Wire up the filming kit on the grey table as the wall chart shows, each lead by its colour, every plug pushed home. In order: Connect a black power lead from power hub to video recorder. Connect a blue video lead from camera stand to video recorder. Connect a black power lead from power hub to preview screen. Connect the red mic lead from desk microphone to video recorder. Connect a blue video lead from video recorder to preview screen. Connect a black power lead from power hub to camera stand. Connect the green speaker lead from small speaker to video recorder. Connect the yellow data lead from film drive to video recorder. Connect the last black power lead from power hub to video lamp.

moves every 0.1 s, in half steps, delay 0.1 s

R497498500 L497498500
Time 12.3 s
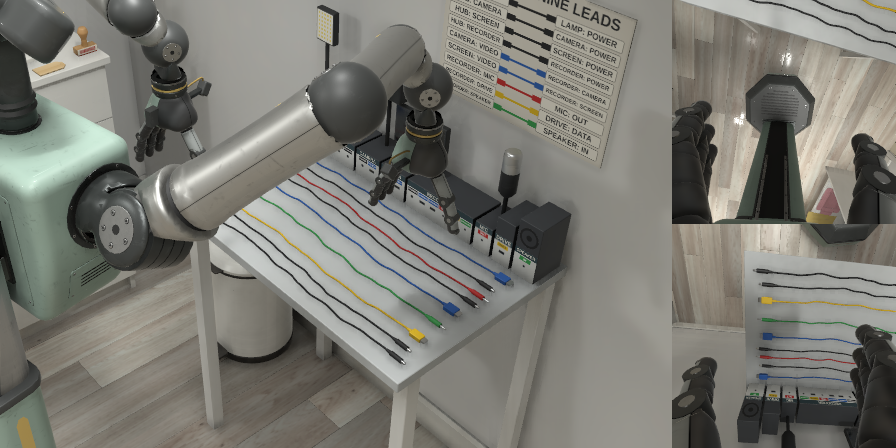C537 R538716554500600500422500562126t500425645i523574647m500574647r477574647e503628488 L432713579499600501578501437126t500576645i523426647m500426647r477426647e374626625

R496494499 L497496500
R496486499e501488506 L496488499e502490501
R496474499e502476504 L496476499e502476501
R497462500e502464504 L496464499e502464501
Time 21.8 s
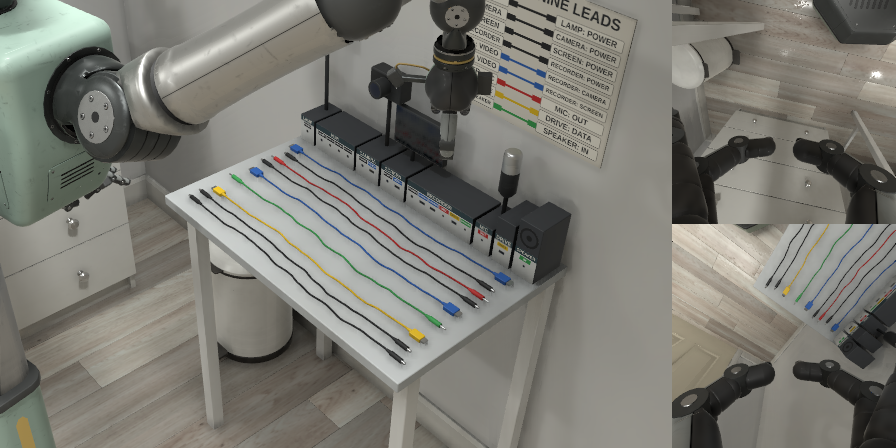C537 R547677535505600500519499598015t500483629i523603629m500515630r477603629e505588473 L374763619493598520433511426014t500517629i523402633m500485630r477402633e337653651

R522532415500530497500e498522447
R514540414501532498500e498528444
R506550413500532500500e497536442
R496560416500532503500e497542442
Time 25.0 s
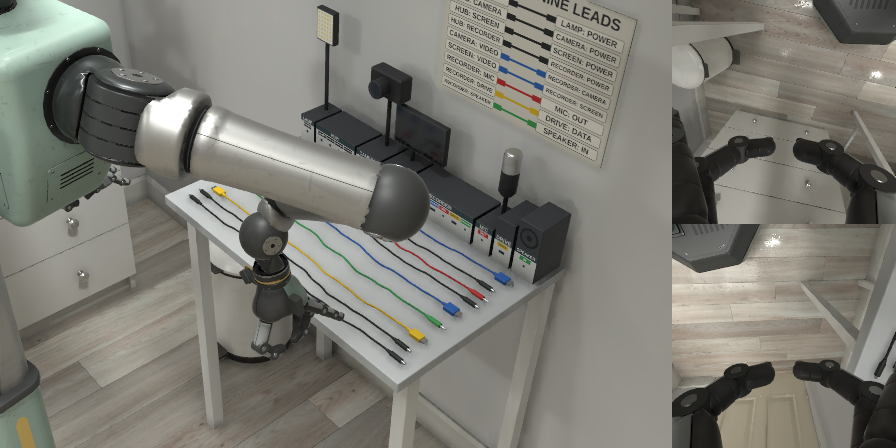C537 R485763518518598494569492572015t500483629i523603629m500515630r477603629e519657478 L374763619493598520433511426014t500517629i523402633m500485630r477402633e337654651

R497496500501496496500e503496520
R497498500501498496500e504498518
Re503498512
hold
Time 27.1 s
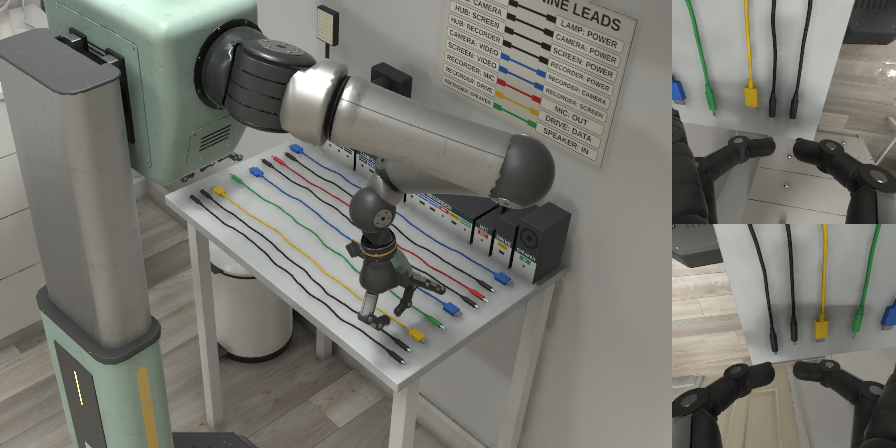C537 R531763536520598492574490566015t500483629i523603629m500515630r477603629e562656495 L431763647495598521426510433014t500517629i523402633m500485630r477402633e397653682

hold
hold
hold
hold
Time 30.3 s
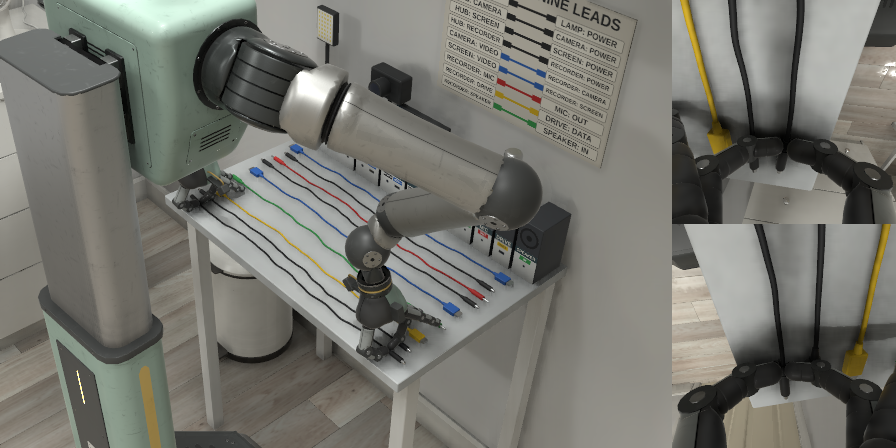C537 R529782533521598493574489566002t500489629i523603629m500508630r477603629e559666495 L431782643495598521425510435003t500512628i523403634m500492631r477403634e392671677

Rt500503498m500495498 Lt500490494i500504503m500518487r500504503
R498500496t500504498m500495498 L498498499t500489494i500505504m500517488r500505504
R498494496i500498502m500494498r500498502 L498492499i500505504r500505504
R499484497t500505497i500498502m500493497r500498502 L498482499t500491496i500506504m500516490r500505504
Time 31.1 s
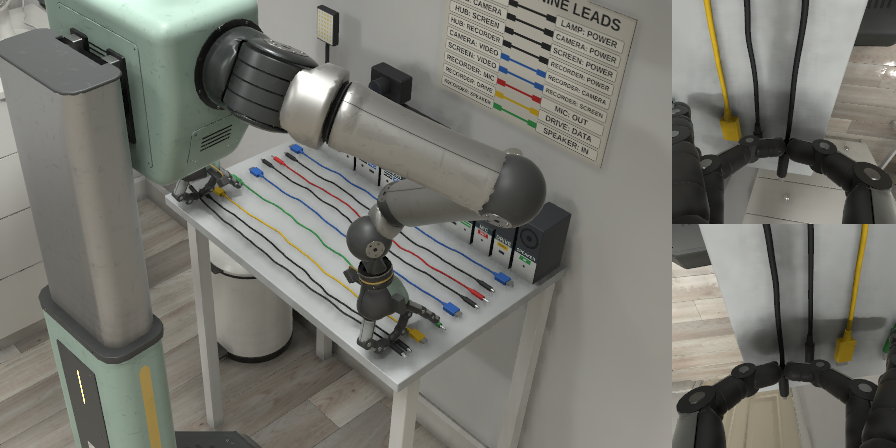C537 R529775533520598493574489566002t500489629i523595635m500508630r477595635e560664494 L431775643496598521425510435000t500511628i523411640m500494631r477412641e391669678

hold
Li500501500
Ri500496502r500496502 L498500499i500504502
Ri500496502r500496502 Li500506503
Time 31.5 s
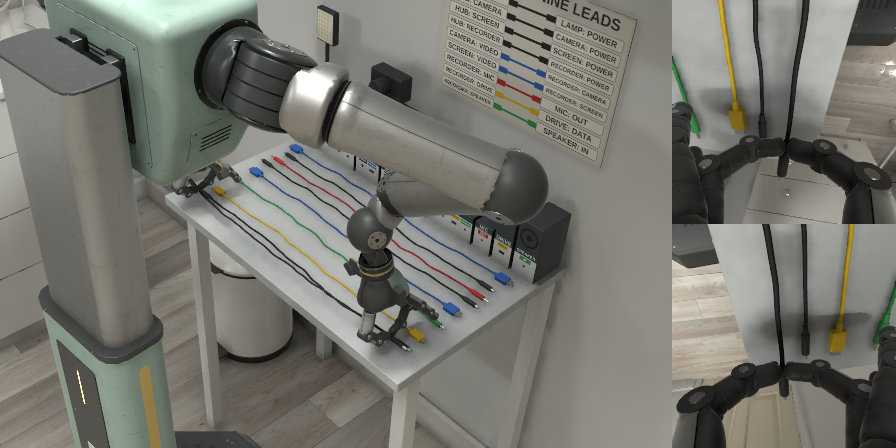C537 R529772533520598493574490566002t500489629i523588640m500508630r477588640e560662493 L431772643495598521425510435000t500511628i523414641m500494631r477413641e391667679

R498496499500498500500t500506497i500496503r500496503 L498494499500502500500
R497478501500488500500i500495503r500495503 L503476499498514499500i500505502
R498458508502476501500 L508458502494528499500i500504502
R496444528501464503500i500501499r500501499 L523444508489542498500
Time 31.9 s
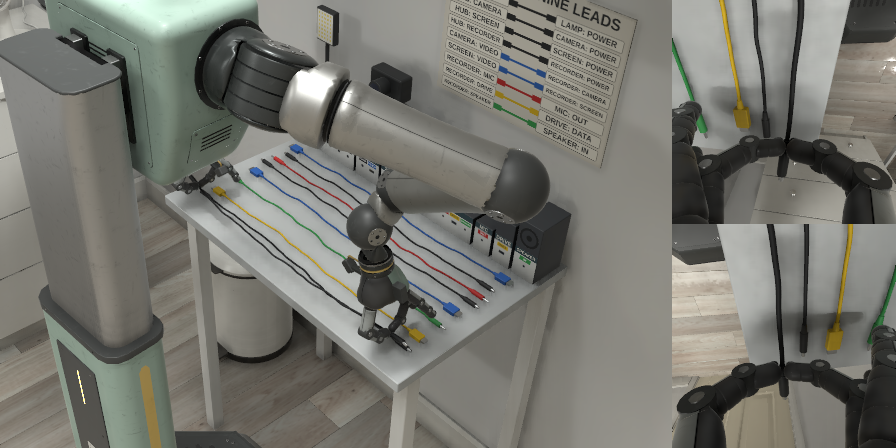C537 R529768534520598495568490573001t500489629i523583644m500508630r477583644e560660491 L432767644498598519419509443000t500511628i523420644m500494631r477413641e389664680

R494436547501452503500t500506496i500501499r500501499e514472529 L542438515487552499500t500494497i500502501m500510494e479446513
R494442566501446503500t500507496i500499500m500490494r500499500 L560448523485556498500t500493496m500512492e493450512
R495454578501446503500t500508495m500488493 L570464526485556498500t500491496m500514491e504464509
R493464584501446503500t500509494i500497501m500487492r500497501 L576476528486556497500t500490494m500516489e516476504
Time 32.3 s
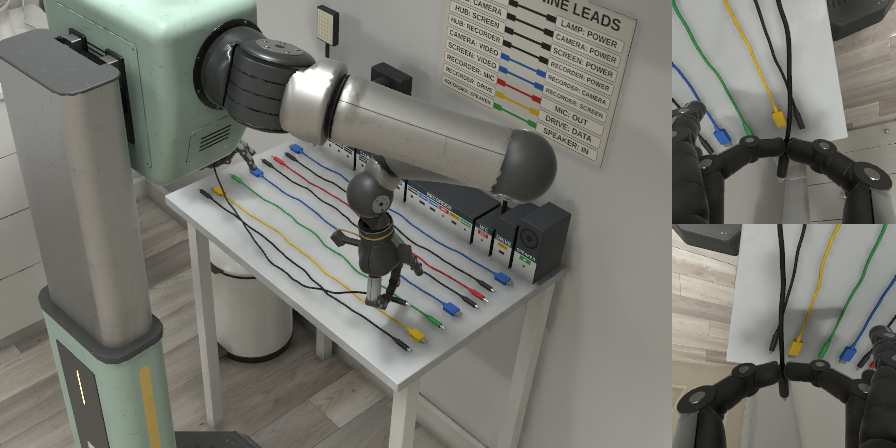C537 R528756548519598503536490593001t500489629i523582643m500508630r477582643e563655499 L444757648505600508402506479000t500511628i523422645m500494631r477413641e387654682

R493472588501446503500t500510493i500497501m500485490r500497501 L578486529486556497500t500489494m500518488
R493480588501448503500t500512492i500497501m500483489r500497501 L578496529486554497500t500488493m500520486
R494484591501446503500t500513491i500497501m500482487r500497501 L580500530486556497500
R496488592502446504500m500481487 L580506530488556497500t500488492
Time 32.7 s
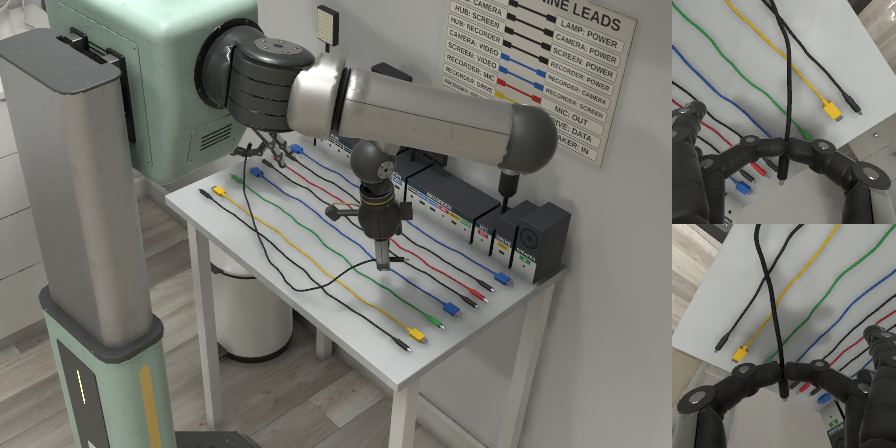C537 R527751568514599510495491599001t500489630i523579645m500507630r477579645e565653513 L462755654507600495402508521000t500511629i523422645m500494631r477413641e394652683

R496494592502446504500 L577512530488556497500
R496498592502446504500t500514491e498494559 L577516530486556497500e581498491
R498502591501446503500 L576520532486554497500
R501506591501446503500 L577526535489546498500
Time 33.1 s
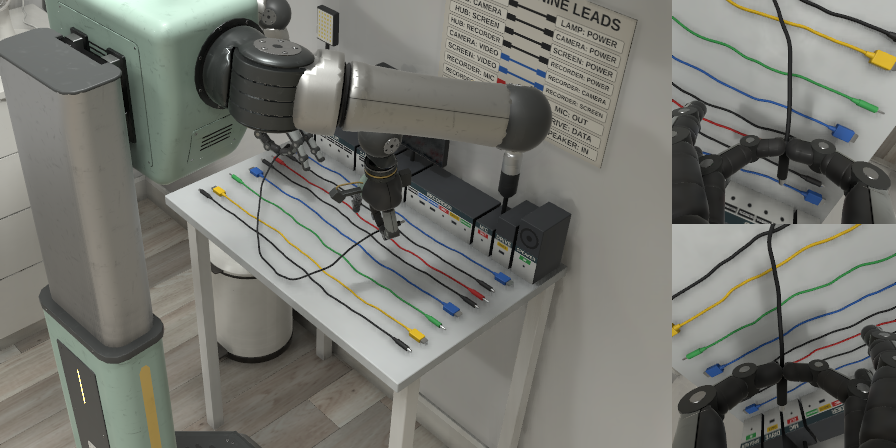C537 R527751589506599514456490589000t500490629i523578645m500507630r477578645e565652525 L479759661504598482419514557000t500511629i523422645m500494631r477413641e411652681

R502510593502448504500 L583534536492536498500
R504518597502466504500 L580544537497520498500
R508526599502484501500 L573550537
R512534595e470516580 L553546533
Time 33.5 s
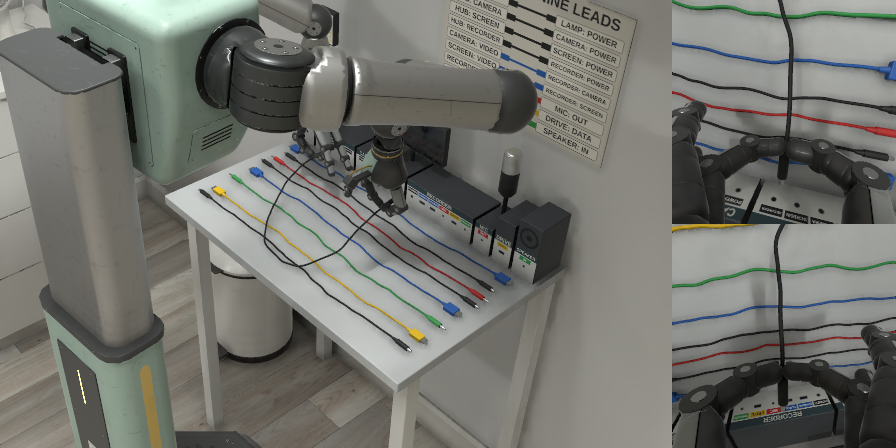C537 R528755611500599516434488574000t500490630i523578645m500507630r477578645e561654540 L497768669501597477431517570000t500511629i523422645m500494631r477413641e434658672

R516540581 L530534524
R517536556 L511518513
R515528530 Lt500489493i500501500m500518487
R509514512 Lt500492496m500513492r500499499
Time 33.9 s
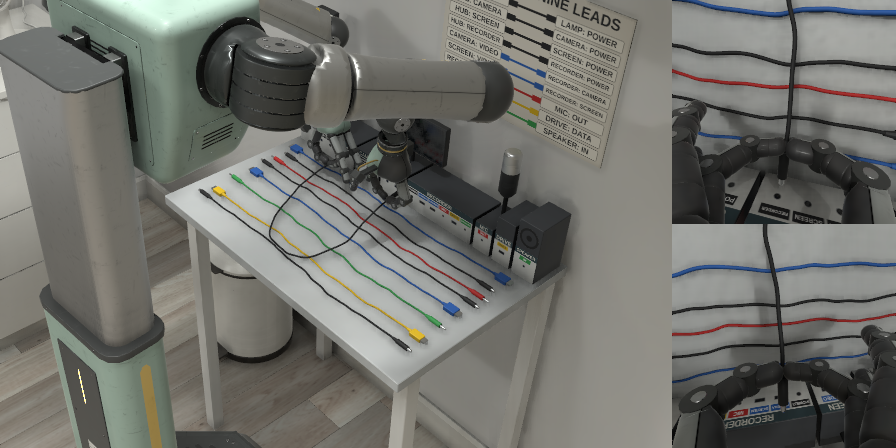C537 R532763624500599516434488574000t500490630i523578645m500507630r477578645e556658551 L502774672501597477431517570000t500511629i523422645m500494631r477413641e441662666

R502504501t500512492m500483488 Lt500494497m500510494
Rt500508495i500499501m500488493r500499501
Rt500507496m500490495 Lr500497498
hold
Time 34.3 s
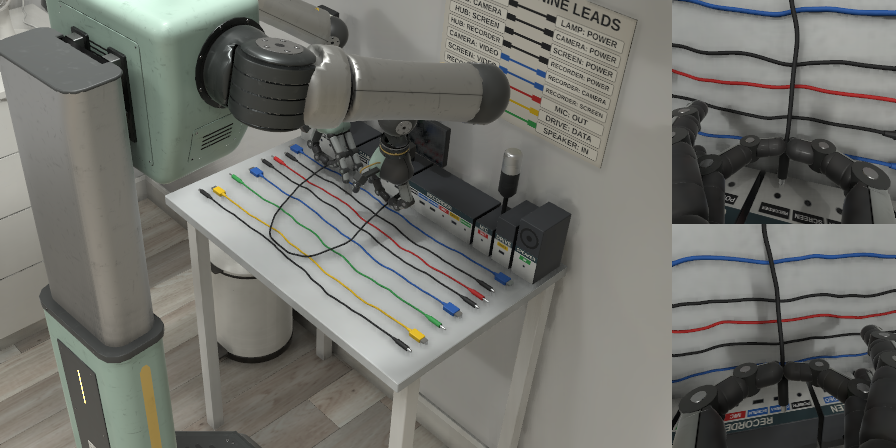C537 R533764624500599516434488574000t500490630i523577645m500507631r477577645e556658551 L502773672501597478430517570000t500511629i523423645m500494631r477416643e441662667

Rm500490494 L502498501502502501500
L511496509501504505500
L514494508501506505500
L508496502
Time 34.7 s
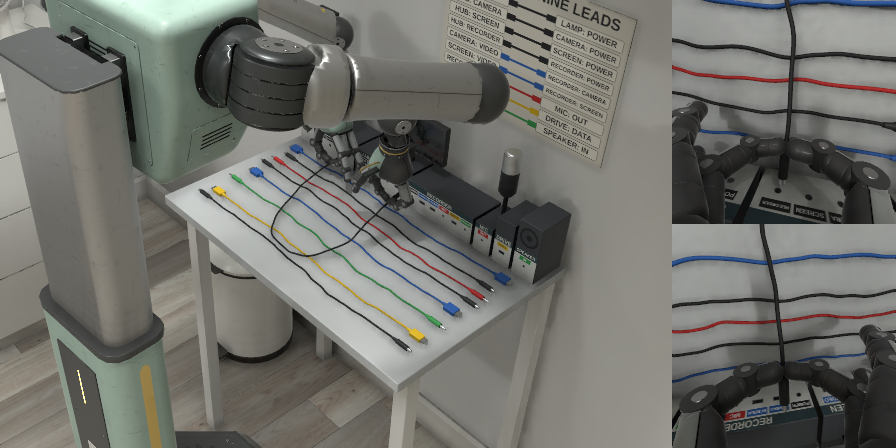C537 R532764624500599516434488574000t500490630i523577646m500507631r477577646e556658551 L503773674499598478432515571000t500511629i523423645m500494631r477415643e444662664

L498498499502500501500
hold
hold
hold
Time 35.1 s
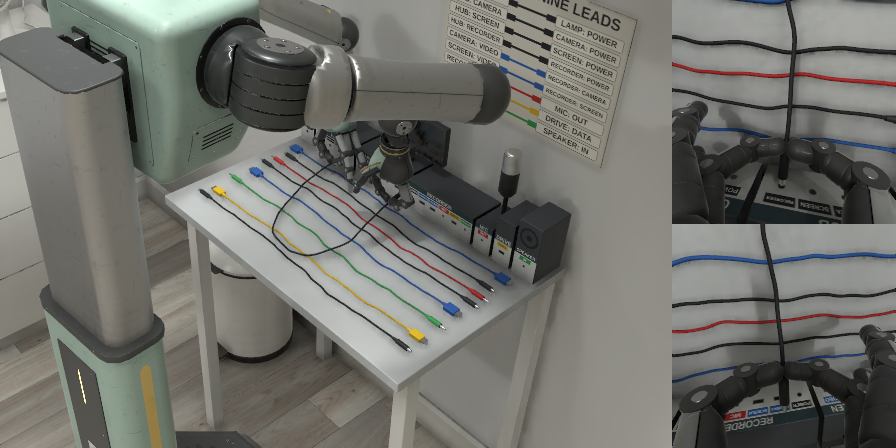C537 R533764624500599516434488574000t500490630i523577646m500507631r477577646e556658551 L504773674498598479432514572000t500511629i523423645m500494631r477415642e447662662

hold
L496496495
hold
hold
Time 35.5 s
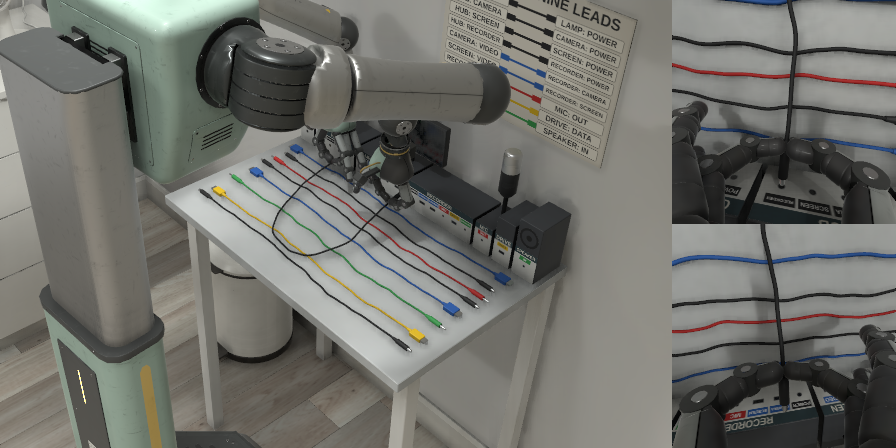C537 R533764624500599516434488574000t500490630i523577646m500507631r477577646e556658551 L504773674498598479432514572000t500511629i523423645m500494631r477415642e447662662

hold
L497500501501502503500
L501502503
L504502500501502503500
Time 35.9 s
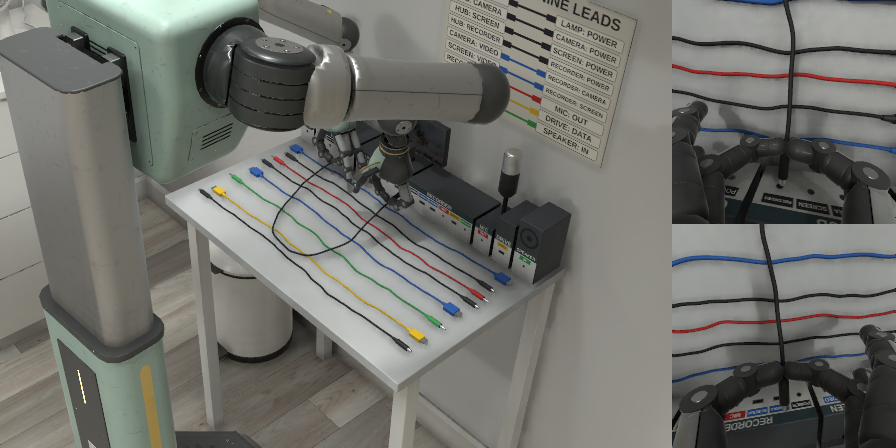C537 R533764624500599516434488574000t500490630i523577646m500507631r477577646e556658551 L504773674496598479432513573000t500511629i523423645m500494631r477415642e449663660

L502500501
L502496501
L501496503
L499496502501500498500t500493496i500499500m500512493
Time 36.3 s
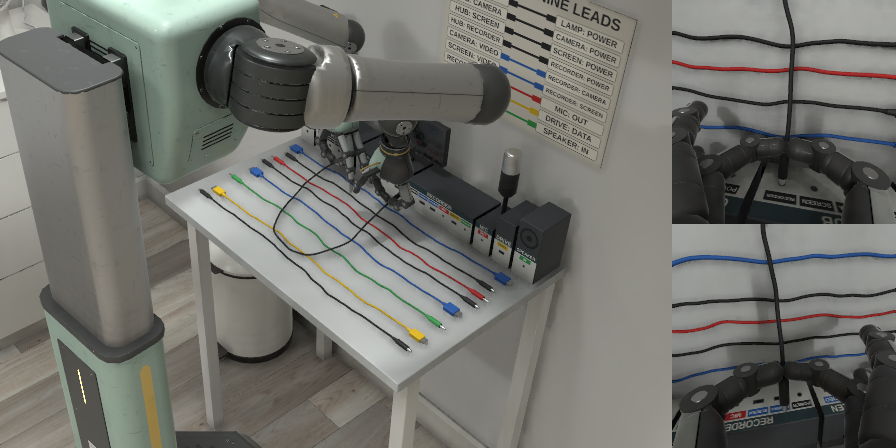C537 R533764624500599516434488574000t500490630i523577646m500507631r477577646e556658551 L505774675495598479433512573000t500511629i523423645m500494631r477415642e452664657

L499496502t500492495m500513491
Lt500490494m500515490
Lt500489493m500517488
Lt500488491m500520485
